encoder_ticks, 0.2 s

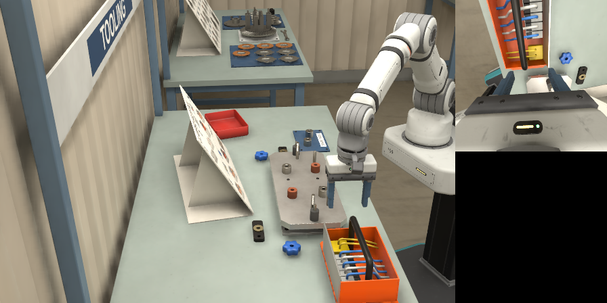R joints -32 42 71 0 67 143, 612 344 166, 0 0 -100, 93 -36 0, 72. Torso joints 506. Camera 1286 1265 905, -32 -82 -47, -92 38 -3
1685,2522,2861,2050,2806,3677,72,506

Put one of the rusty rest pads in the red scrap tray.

1741,2453,2986,2049,2753,3622,72,506
